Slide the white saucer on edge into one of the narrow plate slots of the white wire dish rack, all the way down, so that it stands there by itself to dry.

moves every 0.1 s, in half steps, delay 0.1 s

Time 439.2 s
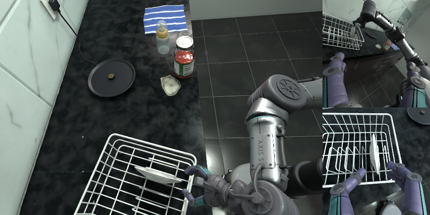C561 R508610265435570529530489595029t500479596i508520597m492520597e555590303 L597585216432518571559458568083t500550596i508451597m492451597e680589186

hold
hold
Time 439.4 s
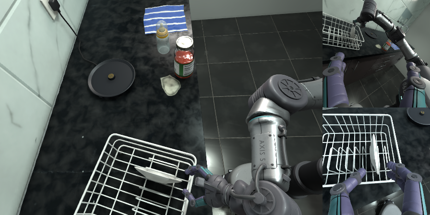C561 R508609264435570529530489595029t500479596i508520597m492520597e556589303 L597585216432518571559458568083t500550596i508451597m492451597e680589186

hold
hold
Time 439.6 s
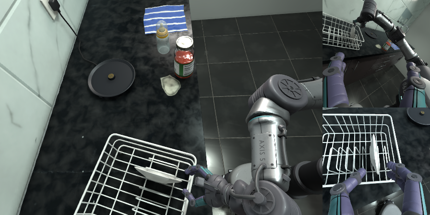C561 R508609264435570529530489595029t500479596i508520597m492520597e556589303 L597585216432518571559458568083t500550596i508451597m492451597e680589186

hold
hold
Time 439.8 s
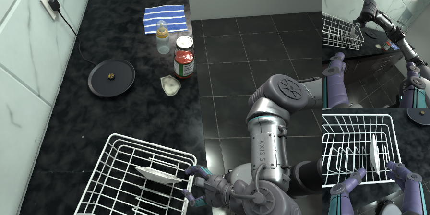C561 R508610264435570529530489595029t500479596i508520597m492520597e556589303 L597585216432518571559458568083t500550596i508451597m492451597e680589186

hold
hold
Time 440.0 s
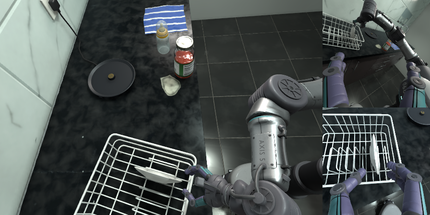C561 R508610264435570529530489595029t500479596i508520597m492520597e556589303 L597585216432518571559458568083t500550596i508451597m492451597e680589186

hold
hold
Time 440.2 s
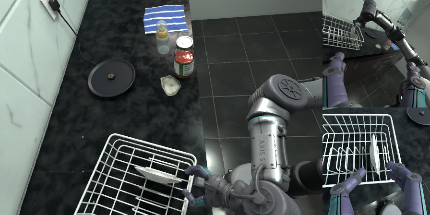C561 R508610264435570529530489595029t500479596i508520597m492520597e556589303 L597585216432518571559458568083t500550596i508451597m492451597e680589186

hold
hold
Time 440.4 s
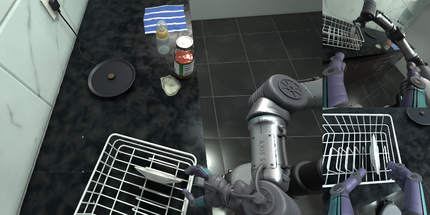C561 R508610264435570529530489595029t500479596i508520597m492520597e556589303 L597585216432518571559458568083t500550596i508451597m492451597e680589186

hold
hold
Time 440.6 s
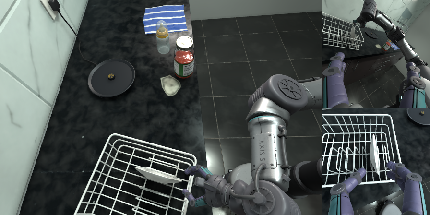C561 R508610264435570529530489595029t500479596i508520597m492520597e556589303 L597585216432518571559458568083t500550596i508451597m492451597e680589186

done
